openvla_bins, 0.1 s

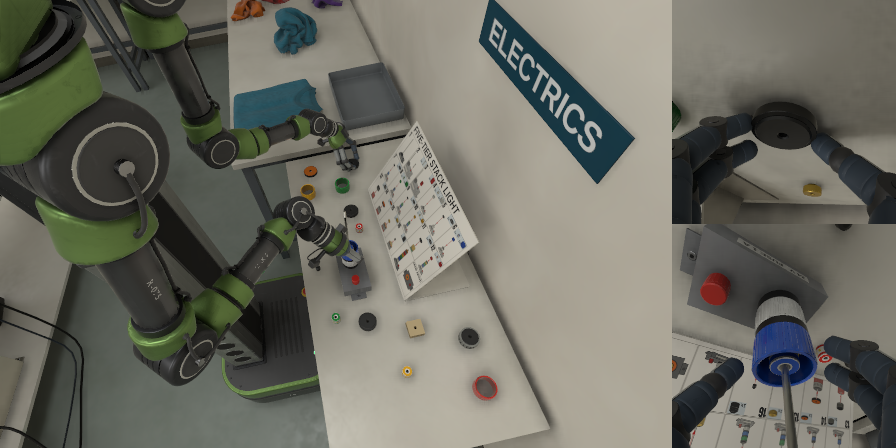R 32 68 954, 34 23 91, -73 -55 41, 62, tips 0 -40 145, 12 39 147, -12 39 147. L 63 -229 1269, 50 67 55, 38 -74 55, 43, tips 0 30 145, 12 -32 147, -12 -28 147. Base. Camera 947, -9 -56 -83

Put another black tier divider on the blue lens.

125 128 123 128 128 128 131 128 128 128 128 128 128 128 128 128 128 128 128 128 128 128 56 128 128 128 128 128 128 128 128 128 128 128 128
